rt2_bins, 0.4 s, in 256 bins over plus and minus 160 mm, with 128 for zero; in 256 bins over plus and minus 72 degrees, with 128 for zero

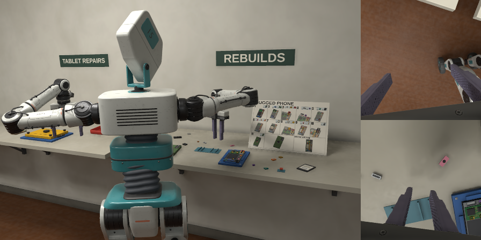R 462 -406 65, -1 0 -100, -73 -68 0, 38. L 269 409 179, 0 0 -100, 0 -100 0, 128. Base. Camera -1296 -157 616, 97 -2 -24, -2 -100 -4

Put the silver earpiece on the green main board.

0 193 174 111 127 128 107 180 128 128 128 128 128 128 0 128 128 128
